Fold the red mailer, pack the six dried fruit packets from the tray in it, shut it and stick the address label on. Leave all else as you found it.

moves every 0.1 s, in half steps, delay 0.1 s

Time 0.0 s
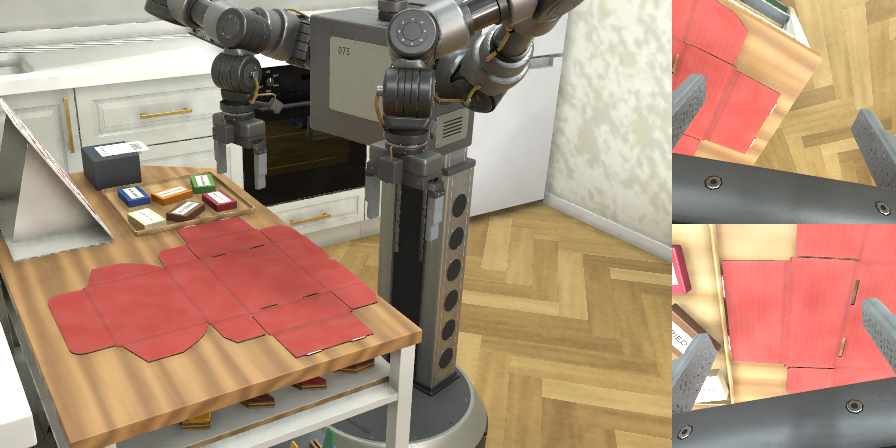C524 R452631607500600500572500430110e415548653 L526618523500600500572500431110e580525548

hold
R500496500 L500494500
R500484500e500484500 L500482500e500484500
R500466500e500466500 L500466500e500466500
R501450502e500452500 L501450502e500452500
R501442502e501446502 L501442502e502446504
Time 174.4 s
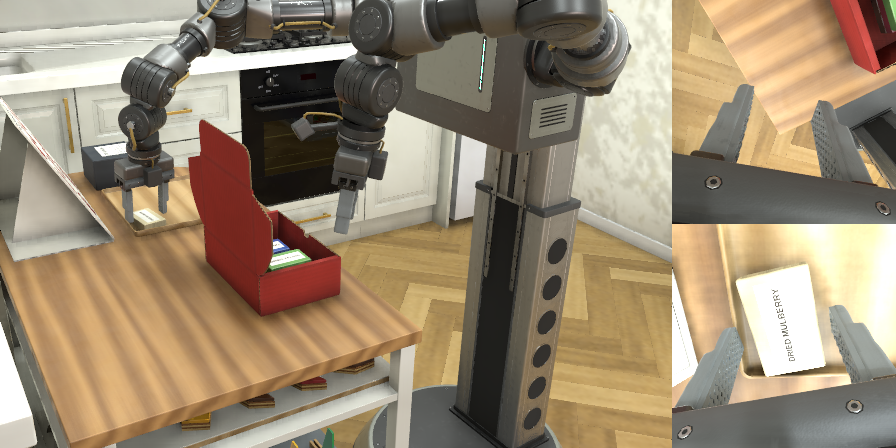C524 R401654613493599509576500565066e440558650 L502612511486599504517499598045e565522484

hold
R502498501500500500460
R502498501500500500460
R499498502500500500460
R500500500
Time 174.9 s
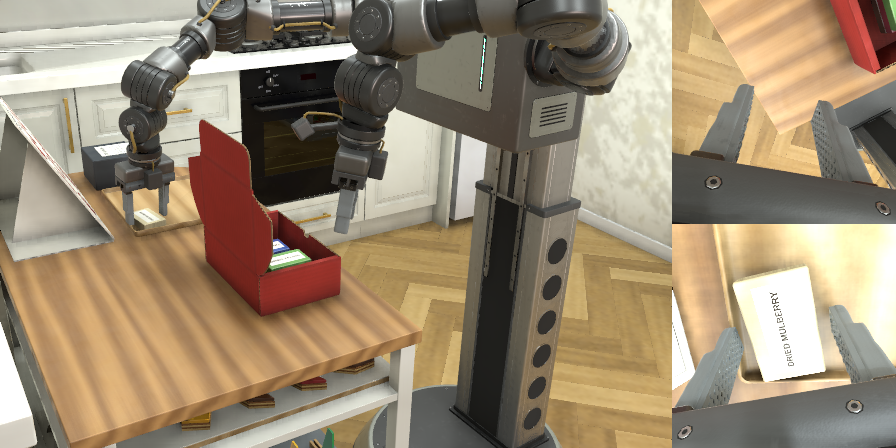C524 R401655613493599509576500565065e440558650 L502612511486599504517499598045e564522484

R500500500500500500460
R500500500500500500490
R500500500500500500490
R500500500500500500490
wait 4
R508460496500490500500
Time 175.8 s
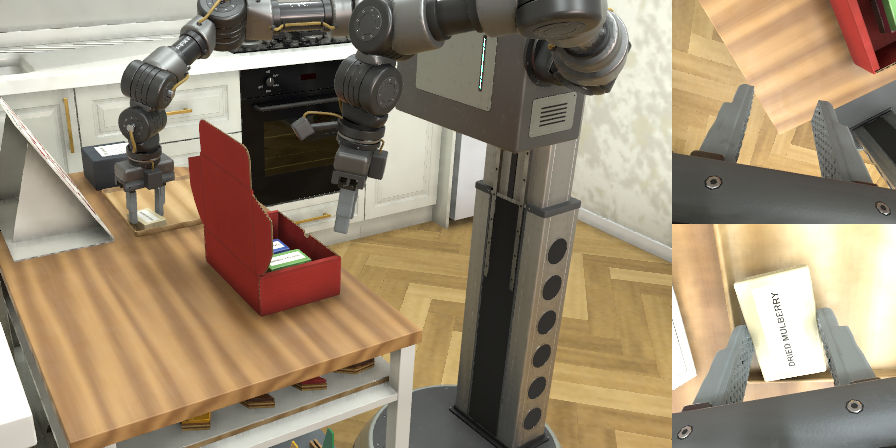C524 R401655613493599509576500565049e440558650 L502612511486599504517499598045e564522484

R517422493500478500500
R540416484500468500500
R562442480500462500500
R578466472500460500500
R582478467500460500500
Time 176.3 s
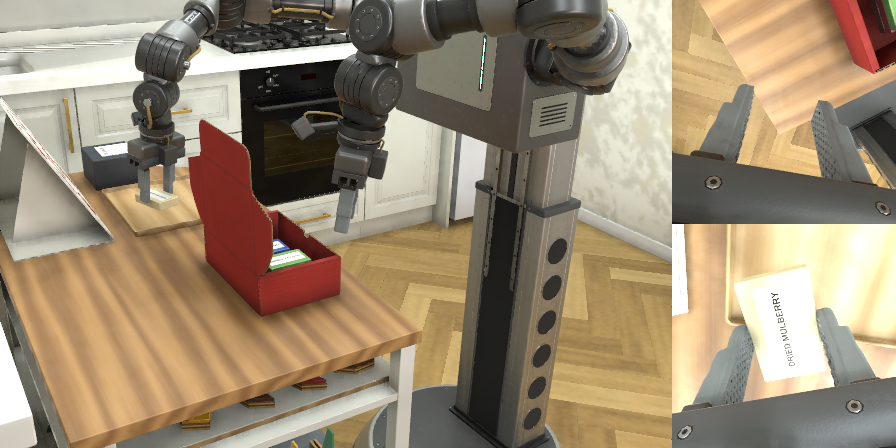C524 R409641610490599507560500580049e439547654 L502612511486599504517499598045e564522484

R584482466501462498500
R586484467501462498500
R588482467501460498500e507474486
R587482469500460500500
R585482469500460500500
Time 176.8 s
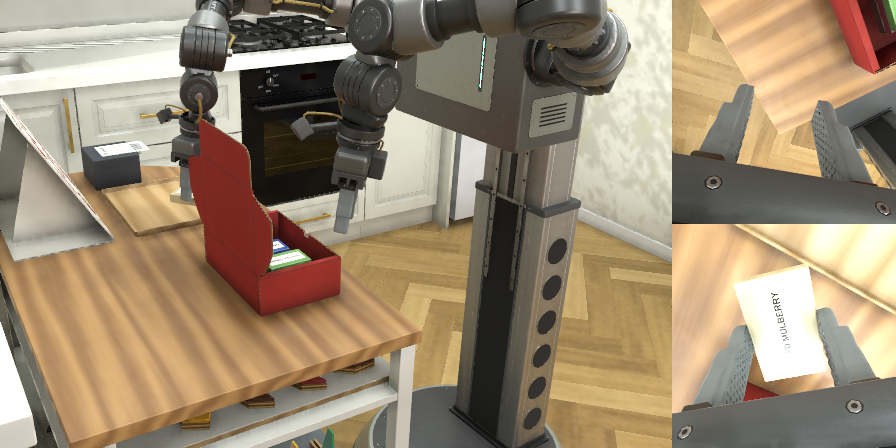C524 R430637602488599503530500595049e440542654 L502612511486599504517499598045e564522484

R584482466500460500500
R576486465501460498500
R571488461501460498500
R560490456501462498500
R553492451500462500500
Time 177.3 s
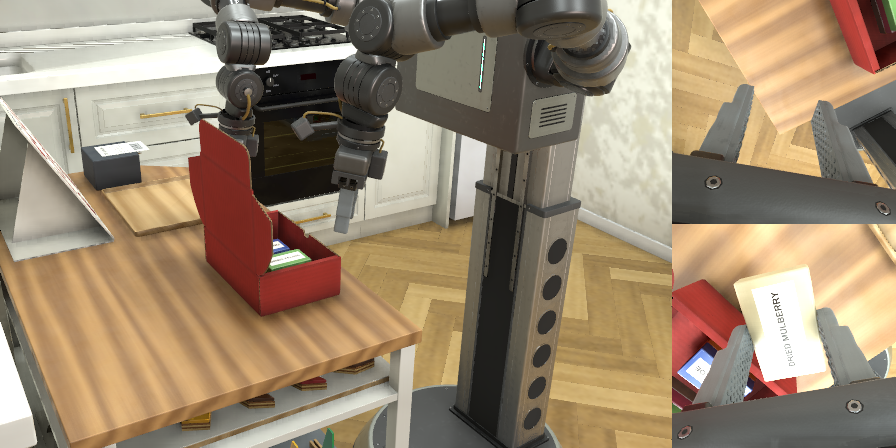C524 R449633593488599500496500600049e443537646 L502612511486599504517499598045e565522484

R546494448500460500500e520488450
R540498446500460500500
R537498443500460500500
R538502439498462499500
R541512432498466499500
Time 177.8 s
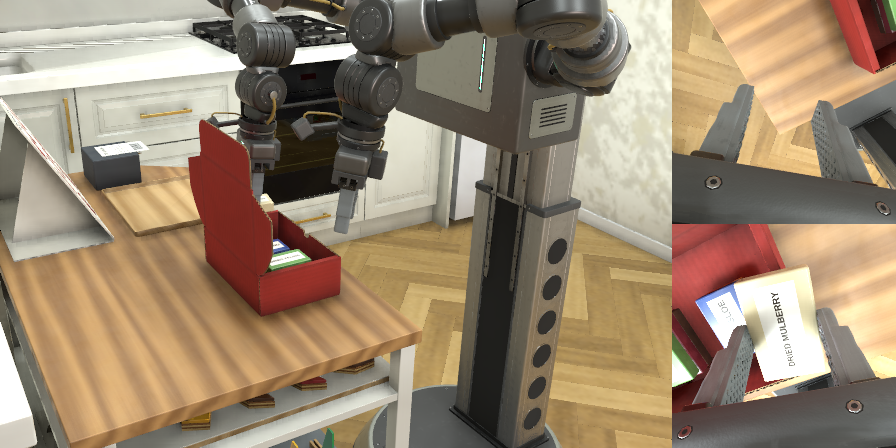C524 R460632580489599496463499593049e447536634 L502612511486599504517499598045e565522484

R542522428500474500500
R531518449500486500500
R514508477
R501500496
hold
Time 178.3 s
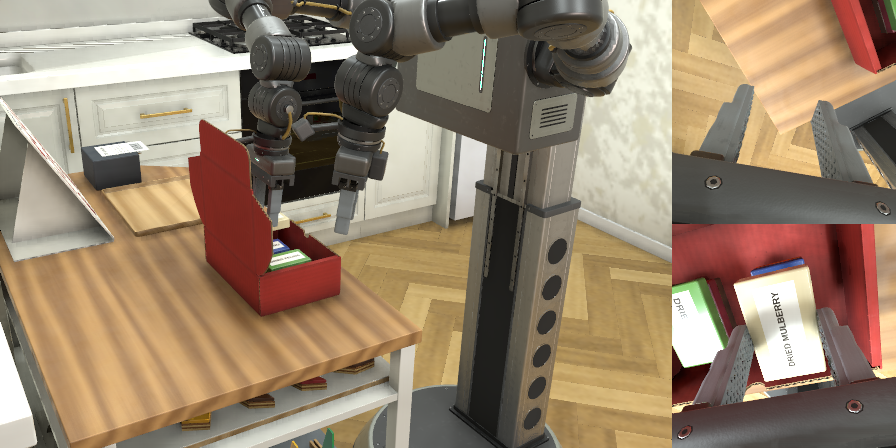C524 R467636568490599494449500586049e453539622 L502612510486599504517499598045e565522484

hold
hold
R501518498500498500500
R500538500
R502546501
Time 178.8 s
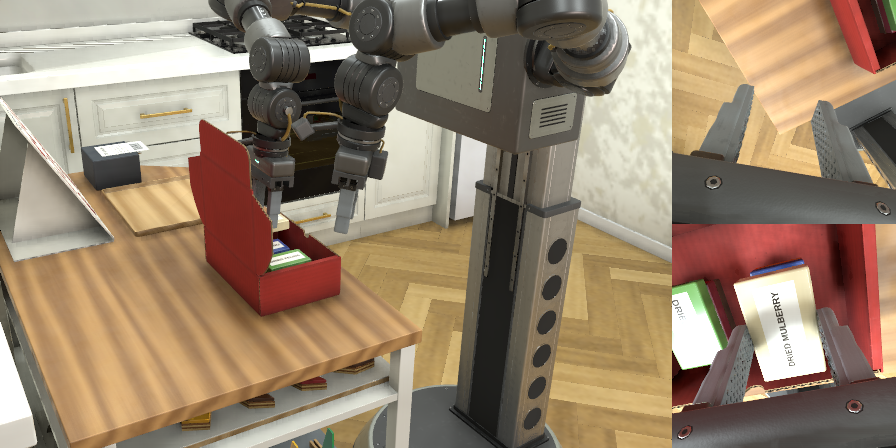C524 R467638568490599494449500586049e453540622 L502612511486599504517499598045e565522484

R500538500
R502530501e503514491
R502524501500500500514e502510494
R500514500500500500512
hold
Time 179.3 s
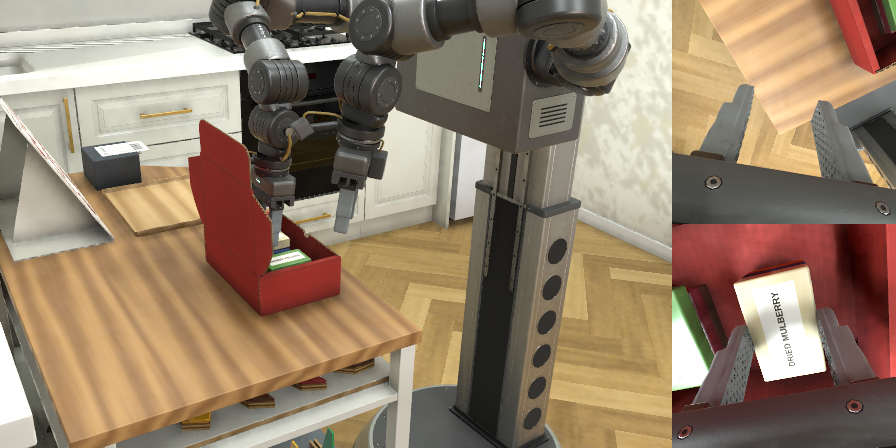C524 R467646568490599494449500586053e453545620 L502612511486599504517499598045e565522484

hold
hold
hold
hold
R501454504500496500500
R496416511502490501497
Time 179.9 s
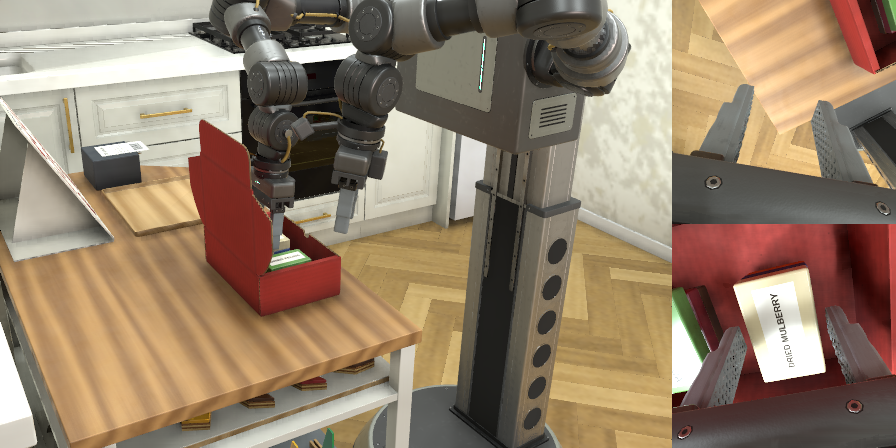C524 R467646568490599494449500586061e453546620 L502612511486599504517499598045e565522484

R491406525503480499500
R487432538505468498500
R485452543506462496495
R482458545506458496495
R482460545506458496500
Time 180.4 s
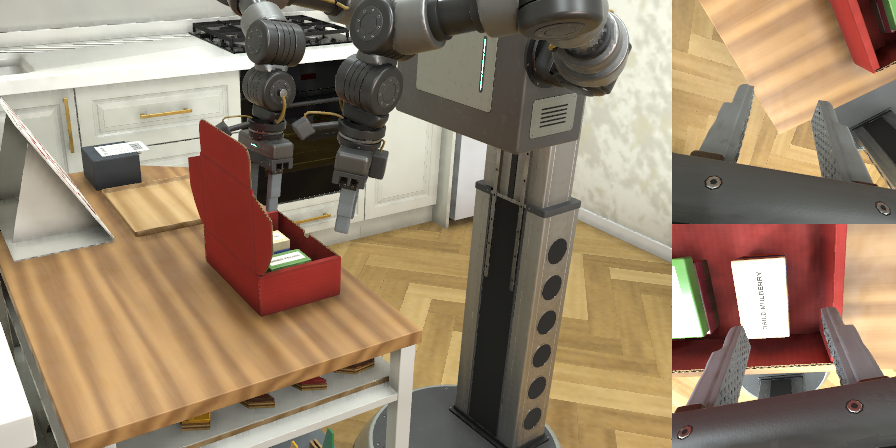C524 R465629574492600495433499574055e451533629 L503612511486599504517499598045e565522484

R482460545506460496497
R482460545506460496500
R482460545506460496500e496462547
R480462539504460495500e499464544
R477464534501460496497 L497498501500502500500
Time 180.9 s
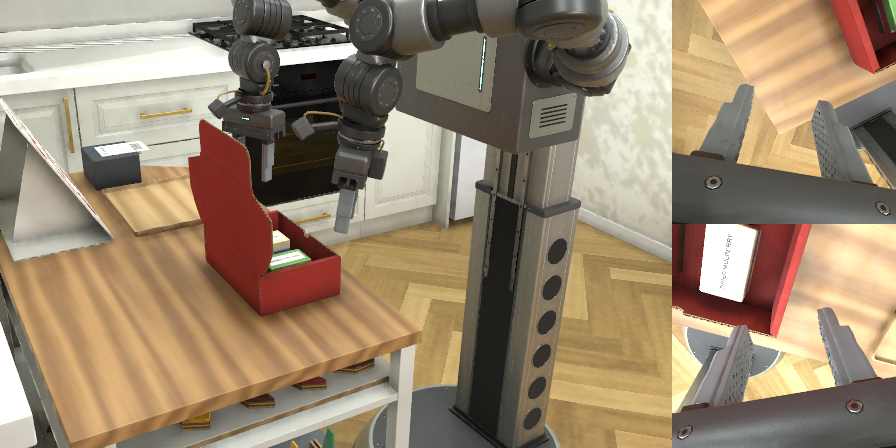C524 R460620585497600497411499546050e448524641 L502612511486599504517499598045e565522484

R474470525499460497500 L485494499500516500500
R470472519497460497500 L473488499501530503500
R466474511495460496500 L464486500503540503500
R464476506494460498500 L464486500503542503500
R462478499492460499500 L464484500503542503500
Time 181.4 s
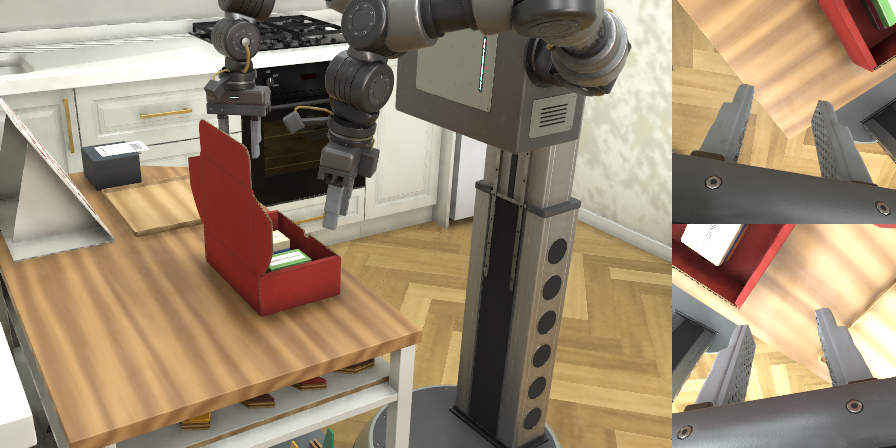C524 R453612591502600495401502514047e448519652 L498610511486599507534498594045e563522485

R462480495491460497500 L464484500503540503500
R460482492489460496500 L464484500503542503500
R460482492489460496500 L464484500501542503500e472486524
R459482490488460498500 L464484500501542503500e469486527
R460482488488462498500 L461484501503540503500e467488528
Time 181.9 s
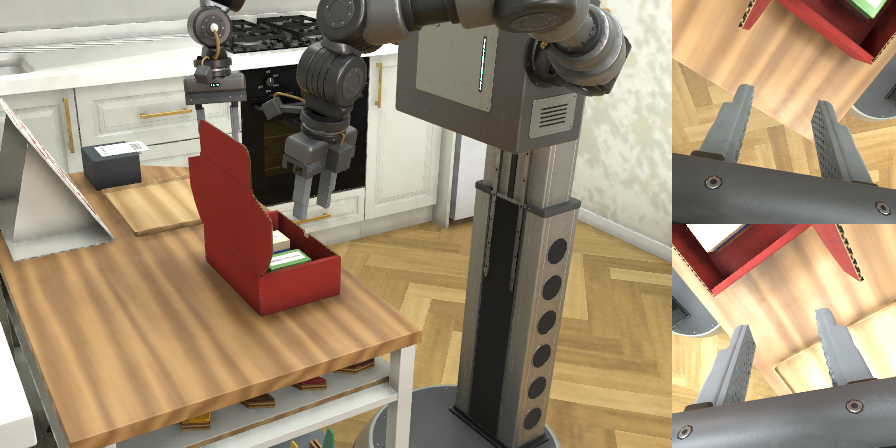C524 R444607590507599489402504479047e447518657 L489606511487598514565497576045e557520489

R458482481488462498500 L455486501503540503500
R459482473490464499500 L446486504503538503500
R466488458494474498500 L442490509502526501500
R475494451496486499500 L441496511
R488498462 L461500509
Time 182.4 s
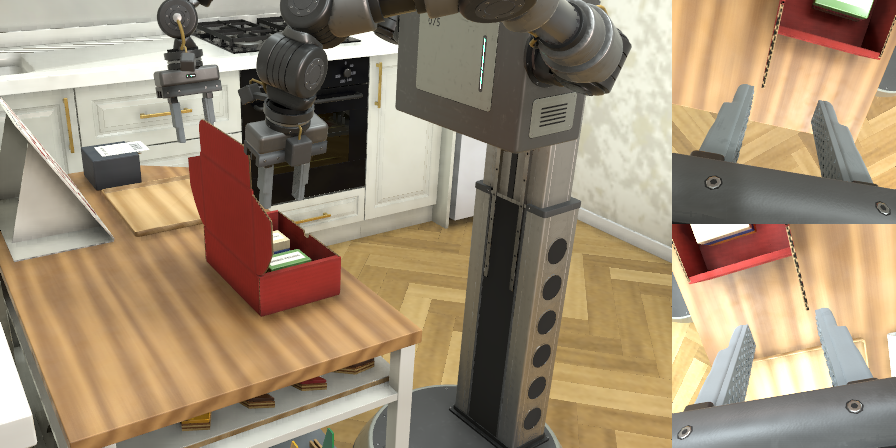C524 R434603585513598483413503451047e448518654 L477603512491598520585497552045e546518498

L484500503499500502500
L500498500
hold
hold
hold
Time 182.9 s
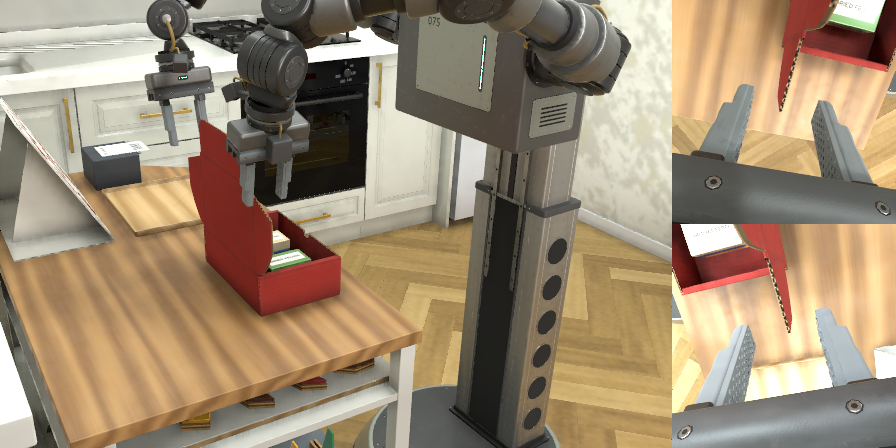C524 R433602580514598483414503449047e448519649 L472603513491598520586498551045e542519502

R498502499
R498502499 L498500499
hold
hold
R504528495500502500493 L498528506500500500495
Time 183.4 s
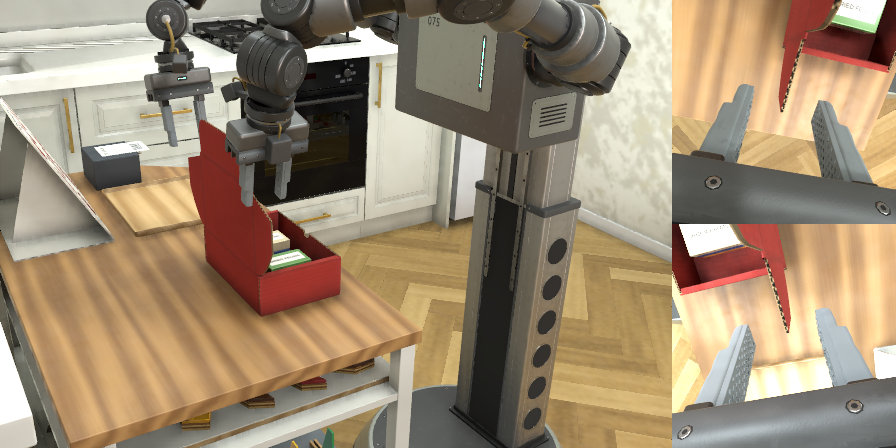C524 R432603580514598483414503449047e448519649 L472603513491598520586498551045e542519502

R508554490499502502489 L496554511500502500491
R508566488 L495566513
R506556489500502500497 L494556511499500502493
R507544492500502500500 L497544509499500502500
R506532496 L499532508
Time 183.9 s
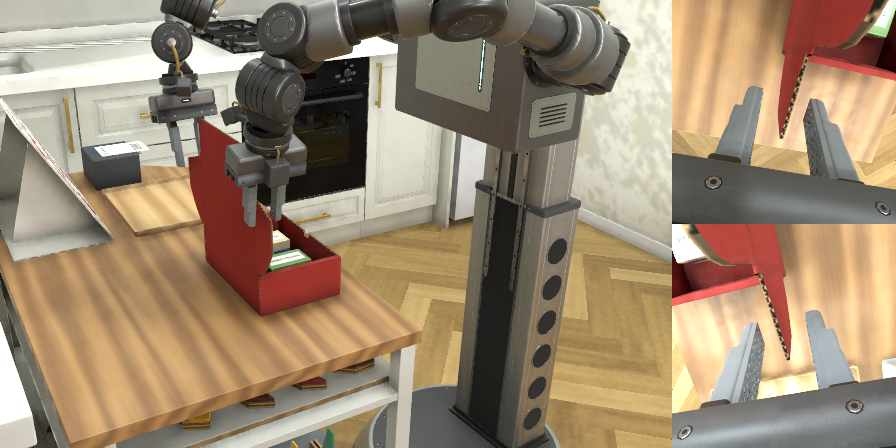C524 R433614578513598482413503450033e446525647 L471613515491598520586498551033e540526500

R505516498 L502518507
hold
hold
R500500500500502500467 L501500498500500500467
hold
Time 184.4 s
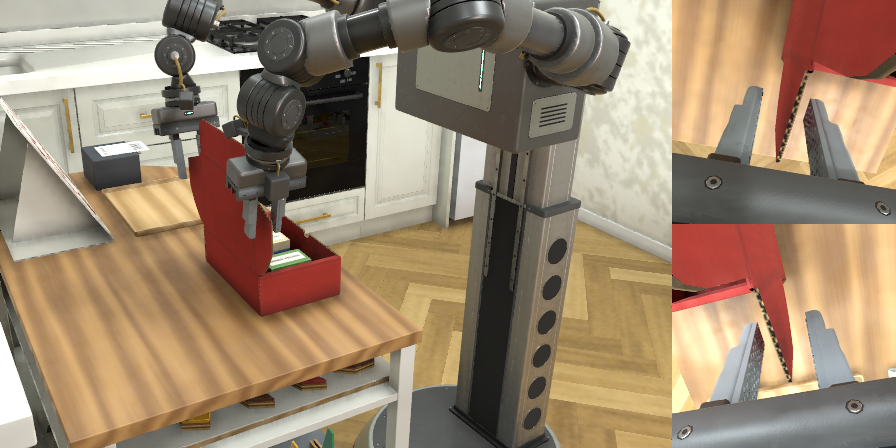C524 R434618577513598482413502450033e445528646 L471618516490598520586498551033e539529500

R502500501
hold
hold
hold
R500500500500502500500 L499500502500498500500
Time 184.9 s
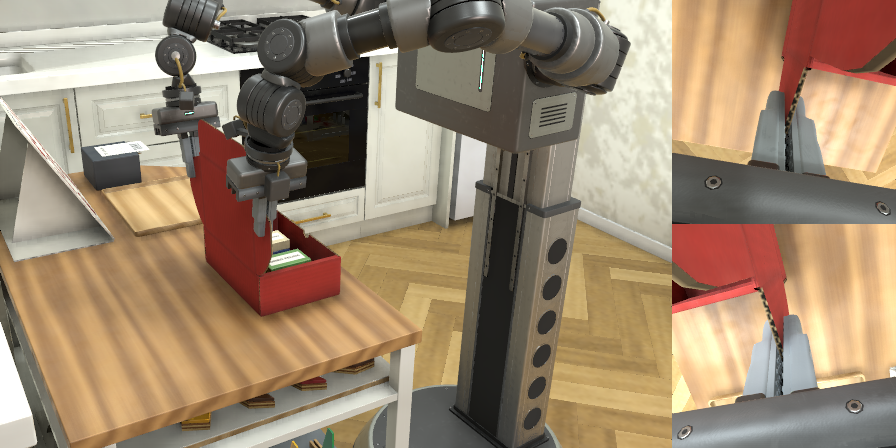C524 R435618577513598482413502451002e445528646 L471618516491598520586498551002e539529500

R504500501500516500500 L503500503500484500500
R507500505500530500500e497498516 L506500506498470499500
R511500504499538502500 L510500508498460499500
R511500504500540500500 L509500510498458499500
R512500502500542500500 L509500510500458500500
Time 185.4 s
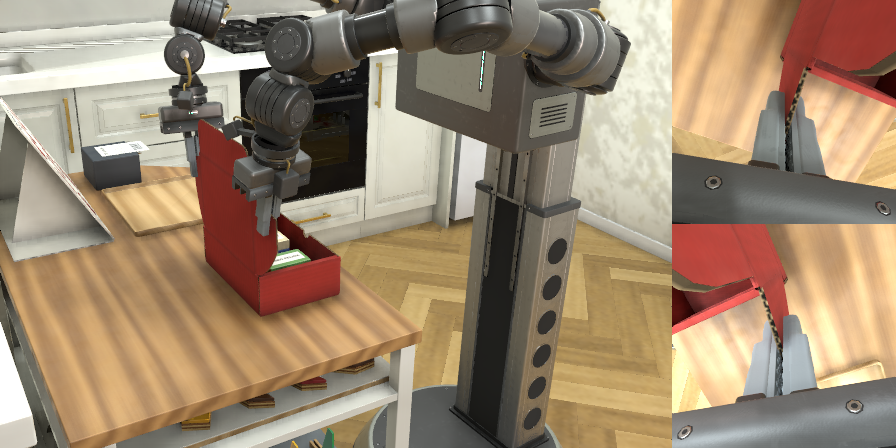C524 R436618578508598480405502469002e445528648 L472618517487598517574499567002e541529498

R512500502500542500500 L509500512500458500500
R512500502500542500500 L509500512500458500500
R513500500500540500500 L506500513500458500500
R513500500501540498500 L506500513501458498500
R513500498501542498500 L504500512501458498500
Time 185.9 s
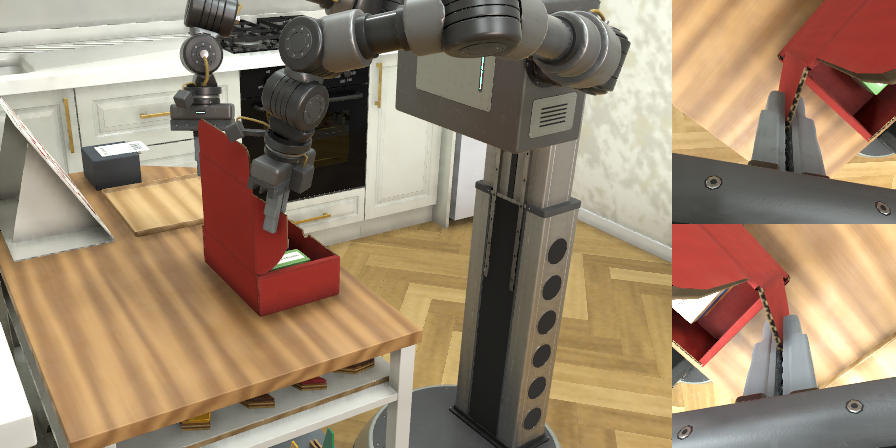C524 R439618578500598479400501503002e444529651 L474618519481598510545499589002e544530494

R513500498503542499500 L504500514501458498500
R512500496502540501500 L504500514498458499500
R512500496502540501500 L504500514498458499500
R512500496503540499500 L504500514501458498500
R512500496501542498500e507494479 L501500515501458498500
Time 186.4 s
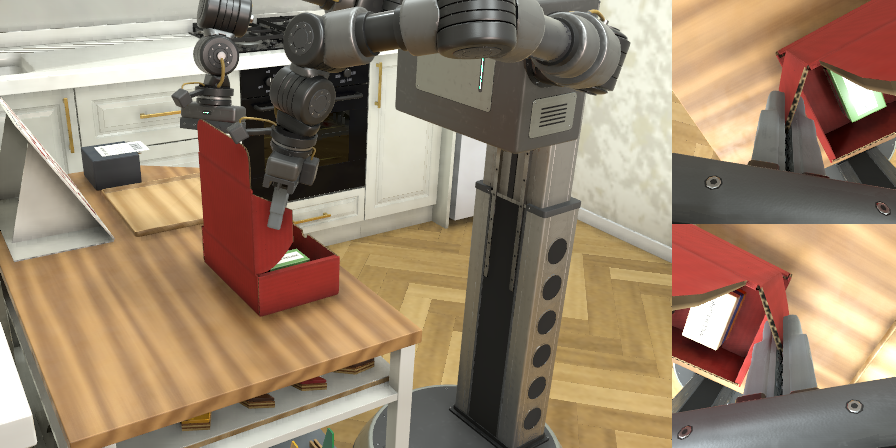C524 R442618577493598480407501538002e444529649 L475618522479598503511499599002e543531495

R513500494502540501500 L499500515500458500500
R513500494502542501500 L499500515498458499500
R511500493503540499500 L497500514499458497500e479494524
R509500493501540498500 L497500514501458498500
R510500491500540500500 L495500513500458500500
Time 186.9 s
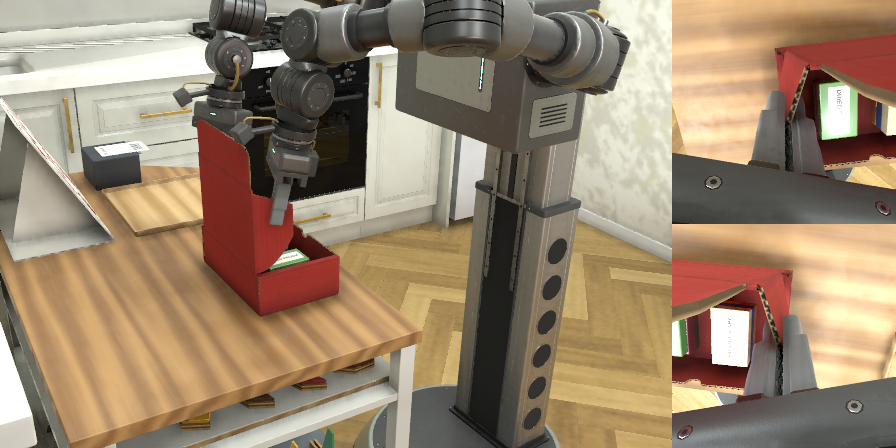C524 R445618576487598485426501567002e446529644 L475618526480598495475499597002e539531499

R510500491502542501500 L495500513498460499500
R510500491500540500500 L495500513498460499500e479490529
R513502494496538505500 L499502515495460507500e484480528
R516504497492534512500 L505504517493464513500e488484521
R518508502490522518500 L512506515490478518500
